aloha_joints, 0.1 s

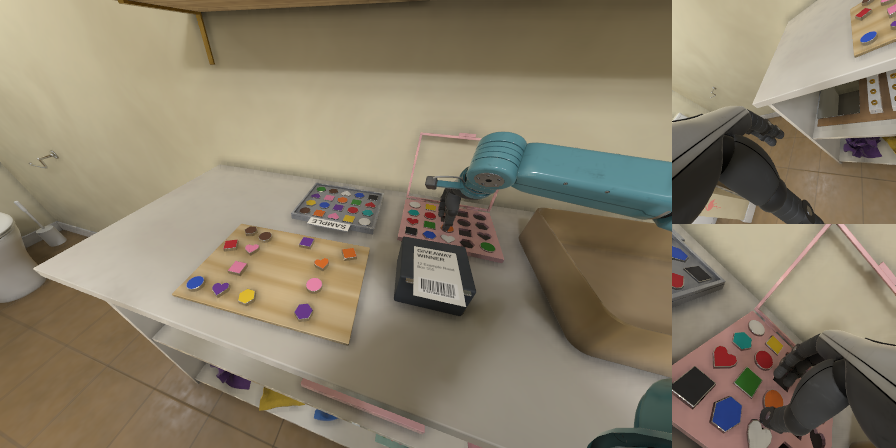R joints 141 83 -122 118 57 -82 79, 513 -467 45, 1 -1 -100, 73 -68 2, 37, tips 15 20 124, 24 72 125, 6 73 125. L joints 54 112 -30 141 82 -54 48, 418 363 84, 0 0 -100, -100 0 0, 96, tips 15 12 123, 21 -106 124, 4 -106 125. Torso joints 156. Base. Head -24 38. Camera 217 -35 379, 72 -32 -62, -41 -91 0
[0.942, 1.959, -0.532, 2.466, 1.424, -0.950, 0.834, 1.00, 0.015, 0.012, 0.123, 0.021, -0.106, 0.124, 0.004, -0.106, 0.125, 2.462, 1.448, -2.134, 2.065, 1.003, -1.438, 1.386, 0.39, 0.015, 0.020, 0.124, 0.024, 0.072, 0.125, 0.006, 0.073, 0.125, 0.156, 0.000, 0.000, 0.000, -0.421, 0.665]

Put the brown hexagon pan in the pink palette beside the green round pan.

[0.941, 1.959, -0.532, 2.465, 1.423, -0.950, 0.834, 1.00, 0.015, 0.012, 0.123, 0.021, -0.106, 0.124, 0.004, -0.106, 0.125, 2.428, 1.335, -2.108, 2.072, 1.035, -1.451, 1.474, 0.39, 0.015, 0.020, 0.124, 0.024, 0.072, 0.125, 0.006, 0.073, 0.125, 0.156, 0.000, 0.000, 0.000, -0.418, 0.663]
